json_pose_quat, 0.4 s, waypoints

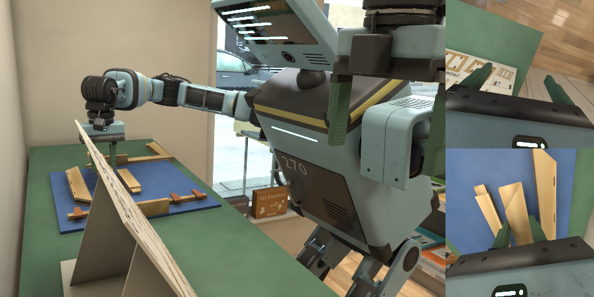R 564 -309 70, 0 1 -100, 100 -4 0, 38. L 434 441 295, 0 0 -100, 0 100 0, 110. Base. Camera 773 693 388, -49 -84 -25, -87 49 4
{"right": {"position": [0.564, -0.309, 0.070], "rotation": [0.002, -0.722, -0.692, -0.003], "gripper": 0.038}, "left": {"position": [0.434, 0.441, 0.295], "rotation": [0.000, 0.000, 1.000, 0.000], "gripper": 0.110}, "base": [0.000, 0.000, 0.000]}

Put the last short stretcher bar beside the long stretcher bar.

{"right": {"position": [0.560, -0.448, 0.077], "rotation": [0.002, -0.723, -0.691, -0.002], "gripper": 0.028}}
